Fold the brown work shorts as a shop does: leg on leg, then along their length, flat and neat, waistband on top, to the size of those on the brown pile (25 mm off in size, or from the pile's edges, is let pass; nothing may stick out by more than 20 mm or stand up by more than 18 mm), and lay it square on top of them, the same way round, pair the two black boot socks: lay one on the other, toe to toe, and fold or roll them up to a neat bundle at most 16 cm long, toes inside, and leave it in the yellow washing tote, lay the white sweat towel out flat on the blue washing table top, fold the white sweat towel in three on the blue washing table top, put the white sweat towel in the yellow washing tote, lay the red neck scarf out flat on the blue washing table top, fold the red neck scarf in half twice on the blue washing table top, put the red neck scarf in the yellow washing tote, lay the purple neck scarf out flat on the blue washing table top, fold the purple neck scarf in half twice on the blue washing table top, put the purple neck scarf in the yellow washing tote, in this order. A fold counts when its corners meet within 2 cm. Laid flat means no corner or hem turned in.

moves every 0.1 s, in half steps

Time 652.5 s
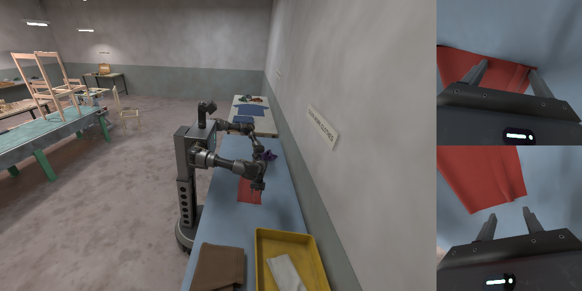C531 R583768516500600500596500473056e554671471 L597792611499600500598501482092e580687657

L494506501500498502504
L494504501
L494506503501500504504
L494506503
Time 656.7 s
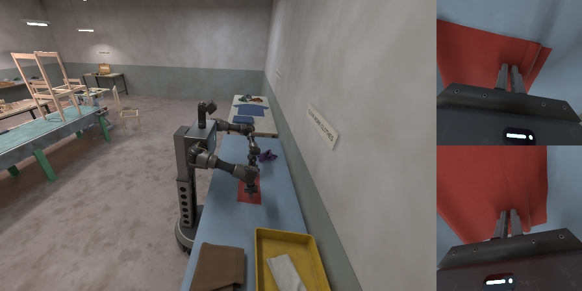C531 R578791529514599497597486482008e555689481 L592792602512599498598488482009e580690655

R502506500501500504507 L502506500500500502507
R506506499502500510500 L506508499499500504500
R508506499502500512512 L508506499499500506514
R510504496501500508500 L508506499501500508500
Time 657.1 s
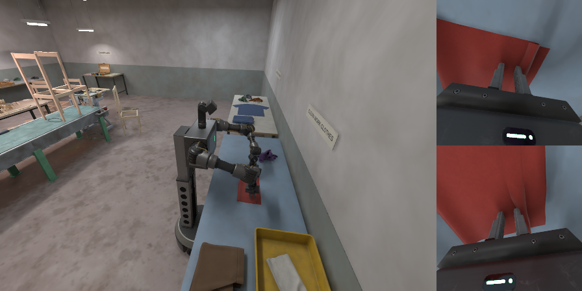C531 R579792529508600498598492482021e555689482 L593791601509600498598491482023e580690654

R508504497501500506508 L508506499501500506507
R510504498 L510504498501500504500
R508504499501500504507 L508504499501500504507
R510504498 L510504498
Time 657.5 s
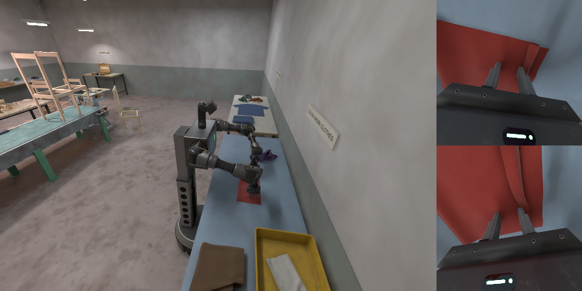C531 R581792528505600499598495482037e556689483 L594792601506600499598494482036e580690653

R510504498500500502507 L510504498500500502508
R510504498500502502500 L510504498
R508504499500500502507 L508504499500500502507
R510502498 L510504498
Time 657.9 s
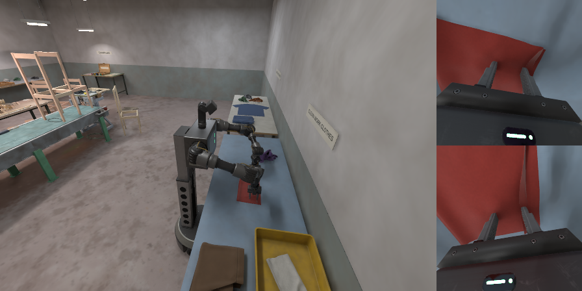C531 R583792528503600499598497482051e556689484 L596792601504600499598496482051e581689652

R510502498500500500507 L510504498500500502507
R510502498 L512504498
R510504498500500500507 L510504496500500500507
R510502498 L510502496
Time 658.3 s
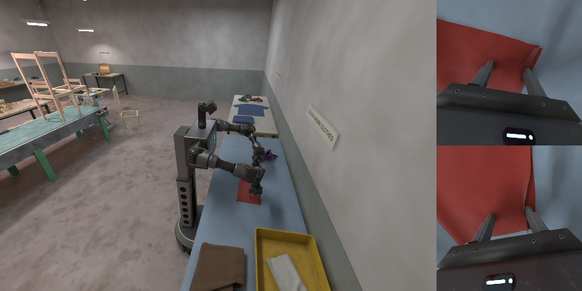C531 R585792528503600499598497482065e556689484 L598792601503600499598497481065e581689650

R508502499500500502507 L508504497500500500507
R510504498 L512504496
R510504498500500500507 L510504496500500500507
R510502498 L510504498
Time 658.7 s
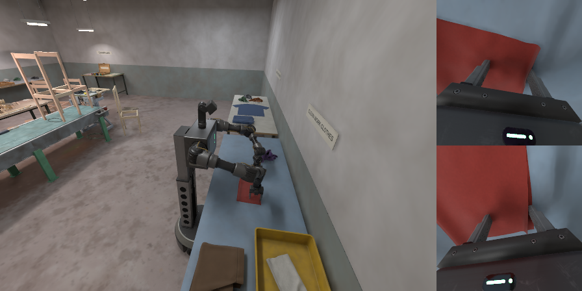C531 R586792527502600500598498482079e556689485 L599792600502600500598498481079e581689649

R510502498500500500507 L510504498500498500507
R510502498 L512504498
R508504499
hold
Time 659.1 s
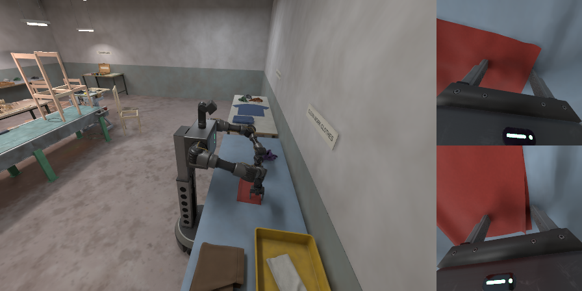C531 R588792527501600500598499482086e556689486 L601792600502600500598498482087e581689648

R502504500 L504504497
hold
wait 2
R502498500 L502496500
R502488500 L502486500498502498497
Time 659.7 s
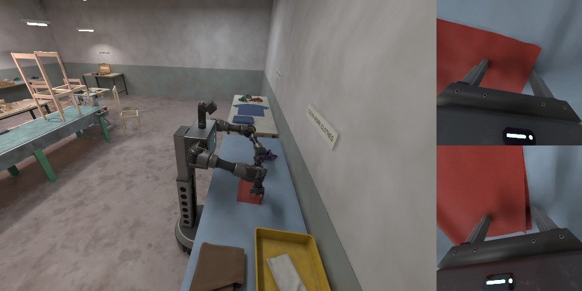C531 R588792527501600500598499482086e557689486 L601792600502600500598498482086e581689648

R500472500500502500500 L502470500498502500496
R496454503500504502489 L500456500500506502500
R489440506500512502500 L497444507502516502493
R479432509502520500480 L498440512500528500484
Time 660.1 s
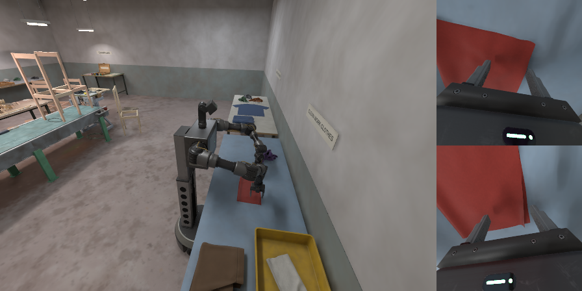C531 R587783528501600500598499478080e557684484 L601783601501600499597499477075e582684650

R464430514500526500500 L500442524500534500500
R453438520500524500496 L499450533500532500495
R453452522500520500500e501470492 L497462533500528502500
R457466521500516502500e502470500 L498476529500522502500
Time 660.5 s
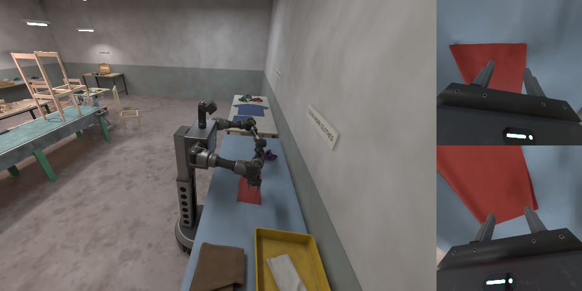C531 R579770531502600500592499462062e557677480 L601773606501600499589499455061e582675657

R470480513500510502500e503480504 L499488518500514500500
R481492507500506502500e503492506 L500494512500506500500
R490496504
R496498503500500500497 L500498502502502500500
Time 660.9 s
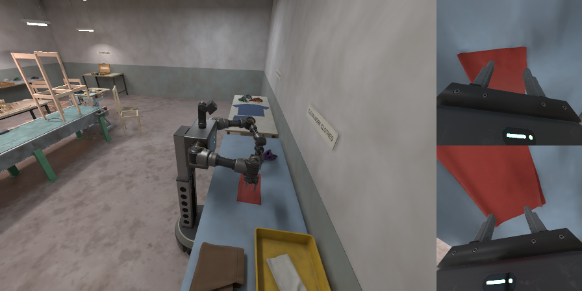C531 R574768533501600500590499457062e557674480 L601771609501600499586499449061e581674660

R498500500500500500497 L500500500
L500500498500500500500
R500500500
L500500500
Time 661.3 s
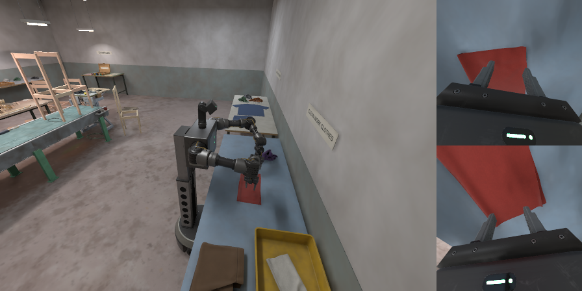C531 R574768533501600500590499457059e557674480 L601771609501600499586499449061e581673660

hold
hold
hold
R500500500500498500503 L497500496500498500500
R500500500500494500504 L493500495500496500503
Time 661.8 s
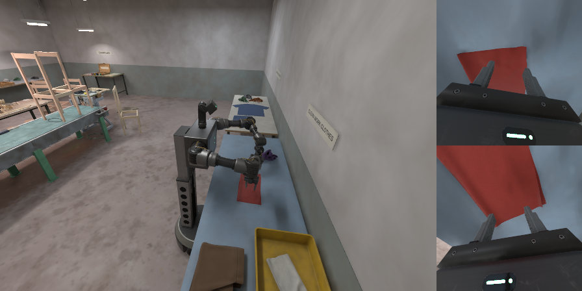C531 R574768533501600500591499458063e557674481 L601771609501600499587499450061e581674660

R498500502500490500500 L489500492500492500500
R499500504500486500505 L484500488500488500507
R499502506500482500500 L479502483500482500500
R499504506500478500506 L474502480500478500505
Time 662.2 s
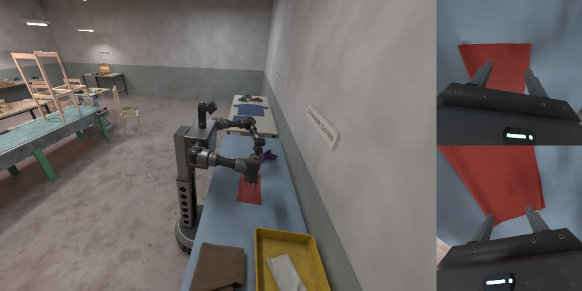C531 R574768534501600500595499468074e557674481 L597771606501600499591499459073e581675659

R499506508500472500500 L472504476500474500500
R499510508500466500506 L469508472500472500507e503508483
R499514508500462500500 L468512475500468500500e503508483
R499518506500462500507 L470512476500466500506
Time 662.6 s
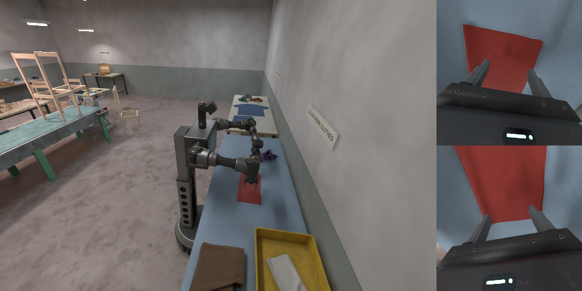C531 R574770536500600500600500492086e558674483 L591773601501600500598499479086e582677656

R499522506500462500500 L474514478500466500500
R499524506500462500506 L477518481498466502507
R499528504500462498500 L481522485498466502500
R501530504500462498506 L486524488500466500506
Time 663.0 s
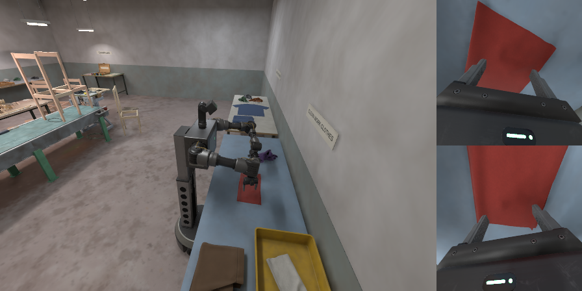C531 R574776537501600500598499520099e558677486 L586777597501600499600499504099e582681653

R499534504500464500500e503510516 L489524492500466500500
R500536502500466500500 L493528495500468500500
R500542500500476500500 L497536496500478500500
R500548500500488500500 L498544498500490500500
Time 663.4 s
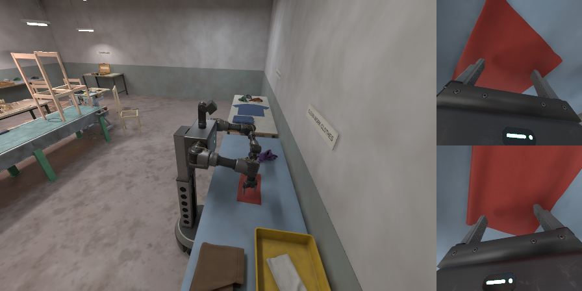C531 R574784537500600500592500540099e559680488 L585784596501600500597499523099e581687651

R500546500 L500546500
R500538500 L500540500
R500526500 L500528500
R500516500 L500516500
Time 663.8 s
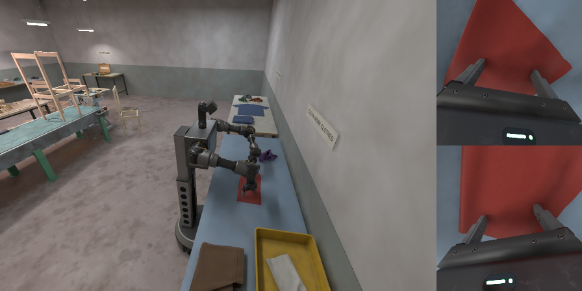C531 R574791537500600500591499541099e558686490 L585791596501600500597499524099e580692650

hold
hold
R500500500
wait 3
L500502500
R500502500
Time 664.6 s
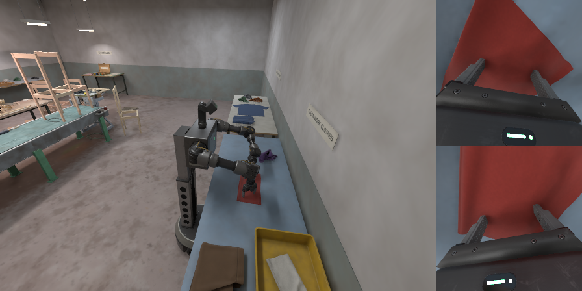C531 R574792537501600500591499540099e558687490 L585792596501600499597499524099e580693650

R500504500 L500504498
L500504500
R500504500 L500504500
hold
hold
